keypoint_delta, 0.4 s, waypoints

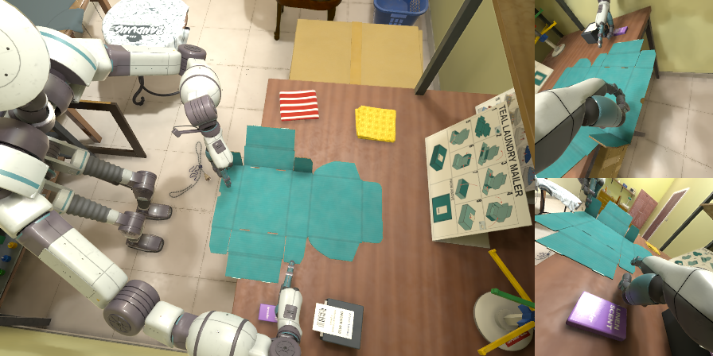R 31 1117 76, 5 98 19, 25 -20 95, 0, tips 44 96 117, 37 172 126, 8 50 80. L -211 1040 537, -14 98 16, -60 -22 77, 0, tips 44 -96 117, 40 -136 149, 8 -50 80. Base. Camera 1881, -3 91 42, 100 3 0

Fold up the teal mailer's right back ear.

R506513492501499504499498504t501500501m500500500 L501555498501501499501500499t500500500i500500500m500500500 B500500500
